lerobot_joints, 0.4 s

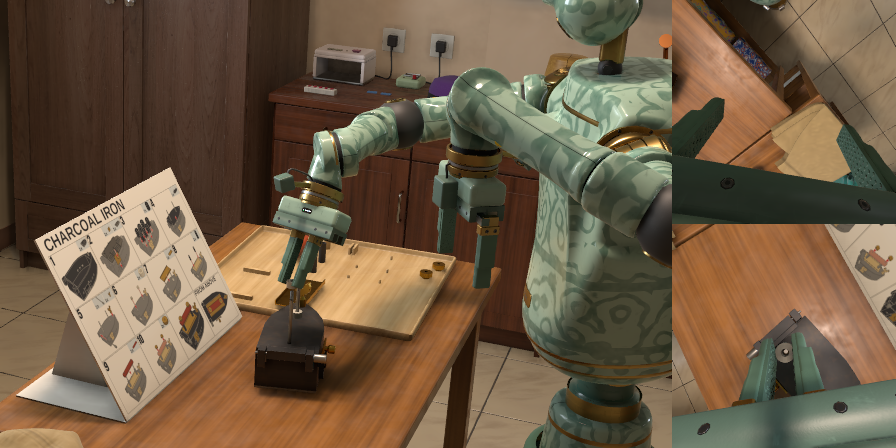R joints 84 9 -82 83 89 -78 -139, 541 89 964, 27 40 -88, 83 -56 0, 17. L joints -18 96 50 131 -117 131 -163, 315 363 1117, 0 -1 -100, -30 96 -1, 110. Torso joints 325. Base. Camera 499 1714 1635, -1 -94 -33, -100 -1 6
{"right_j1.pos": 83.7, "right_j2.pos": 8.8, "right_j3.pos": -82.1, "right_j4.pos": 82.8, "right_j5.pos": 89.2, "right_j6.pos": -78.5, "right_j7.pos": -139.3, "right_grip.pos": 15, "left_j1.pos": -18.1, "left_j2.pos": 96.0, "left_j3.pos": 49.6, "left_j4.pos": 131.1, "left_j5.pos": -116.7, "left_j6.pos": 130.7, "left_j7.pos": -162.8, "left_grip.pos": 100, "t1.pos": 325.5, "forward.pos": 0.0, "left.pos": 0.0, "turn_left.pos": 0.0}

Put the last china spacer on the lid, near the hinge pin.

{"right_j1.pos": 82.4, "right_j2.pos": 8.7, "right_j3.pos": -82.5, "right_j4.pos": 82.4, "right_j5.pos": 87.4, "right_j6.pos": -77.2, "right_j7.pos": -139.9, "right_grip.pos": 8, "left_j1.pos": -18.1, "left_j2.pos": 96.0, "left_j3.pos": 49.6, "left_j4.pos": 131.1, "left_j5.pos": -116.6, "left_j6.pos": 130.6, "left_j7.pos": -162.7, "left_grip.pos": 100, "t1.pos": 325.5, "forward.pos": 0.1, "left.pos": 0.0, "turn_left.pos": 0.0}
